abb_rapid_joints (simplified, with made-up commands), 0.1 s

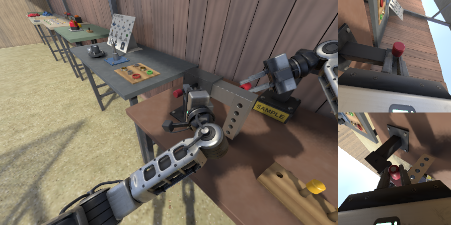R joints 47 48 -10 74 105 -99 -127, 505 -312 182, 19 82 -53, -52 -37 -77, 25. L joints 35 -14 -63 93 -56 -80 -28, 504 -106 182, 100 6 0, 0 1 100, 13. Torso joints 336. Base. Camera 123 -8 418, 76 -8 -65, -11 -99 0
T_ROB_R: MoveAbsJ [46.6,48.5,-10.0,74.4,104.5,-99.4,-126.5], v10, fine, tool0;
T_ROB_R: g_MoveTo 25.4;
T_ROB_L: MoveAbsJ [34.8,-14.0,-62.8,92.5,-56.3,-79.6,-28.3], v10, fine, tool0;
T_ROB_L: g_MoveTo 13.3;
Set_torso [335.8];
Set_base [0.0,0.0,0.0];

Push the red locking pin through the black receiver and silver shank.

T_ROB_R: MoveAbsJ [36.4,55.5,-3.2,80.9,111.1,-99.9,-127.0], v500, fine, tool0;
T_ROB_R: g_MoveTo 15.3;
T_ROB_L: MoveAbsJ [35.0,-14.1,-62.8,92.0,-55.9,-79.0,-28.4], v20, fine, tool0;
T_ROB_L: g_MoveTo 0.0;
Set_base [0.1,-0.1,0.0];
